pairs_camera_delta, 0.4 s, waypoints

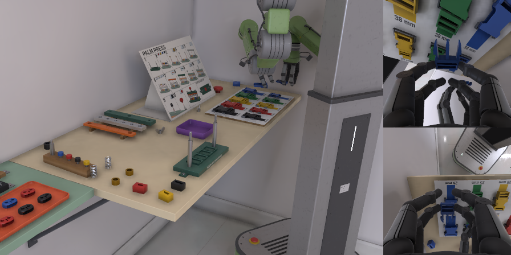R 449 -211 2112, -4 93 37, -46 31 -83, 17, tips 18 -17 147, 18 17 147, -18 21 147, -18 -20 147. L 347 -207 2088, 40 87 30, 9 -36 93, 39, tips 18 27 147, 18 -28 147, -18 -10 143, -18 10 142. Base. Camera 657, 4 -93 -37

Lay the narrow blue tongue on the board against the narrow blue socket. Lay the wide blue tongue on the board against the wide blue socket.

R: position x=-2 y=+0 z=-1 rotation rx=+0.1 ry=+0.1 rz=-0.2 grip=+1 thumb thumb_x=+0 thumb_y=+0 thumb_z=+0 index index_x=+0 index_y=+1 index_z=+1 middle middle_x=+0 middle_y=-33 middle_z=-15 ring ring_x=+0 ring_y=+33 ring_z=-16 | L: position x=-2 y=+0 z=-1 rotation rx=+0.1 ry=+0.0 rz=-0.2 grip=-15 thumb thumb_x=+0 thumb_y=-12 thumb_z=-4 index index_x=+0 index_y=+18 index_z=-5 middle middle_x=+0 middle_y=+0 middle_z=+0 ring ring_x=+0 ring_y=-1 ring_z=+0 | base forward=+0 left=-5 turn_left=-0.7
